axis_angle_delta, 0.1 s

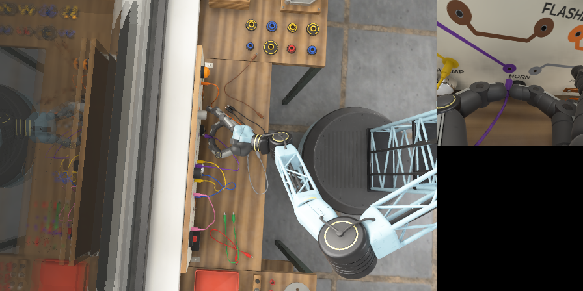R 819 -38 91, 89 -15 -43, -10 -99 13, 4, tips 0 -18 159, 30 100 173, 0 9 160, -30 105 172. Base. Camera 793 118 1467, 0 -9 -100, -100 -3 1

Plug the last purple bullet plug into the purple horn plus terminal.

position: 0.8 0.0 0.3; rotation: -0.19 -0.92 0.33 1.2; gripper: 0.0; thumb: 0.0 1.5 -0.9; index: 0.0 0.3 -0.1; middle: 0.0 -1.9 -1.2; ring: 0.0 0.7 -0.5
base: 0.0 0.0 0.0
